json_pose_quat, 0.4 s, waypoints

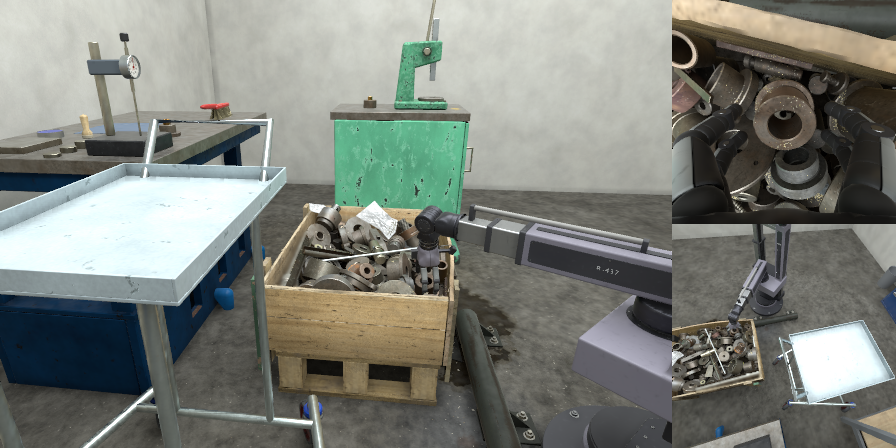R 680 96 165, 14 -21 -97, -78 58 -23, 91, tips 18 -54 147, 18 53 146, -18 53 146, -18 -54 147. Camera -153 1117 868, 74 -57 -36, -61 -79 -1
{"arm": {"position": [0.680, 0.096, 0.165], "rotation": [0.015, -0.442, 0.888, -0.124], "gripper": 0.091, "thumb": [0.018, -0.054, 0.147], "index": [0.018, 0.053, 0.146], "middle": [-0.018, 0.053, 0.146], "ring": [-0.018, -0.054, 0.147]}}

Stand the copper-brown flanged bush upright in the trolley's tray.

{"arm": {"position": [0.680, 0.096, 0.157], "rotation": [0.016, -0.442, 0.888, -0.127], "thumb": [0.018, -0.054, 0.146], "index": [0.018, 0.054, 0.146], "middle": [-0.018, 0.054, 0.146], "ring": [-0.018, -0.054, 0.146]}}
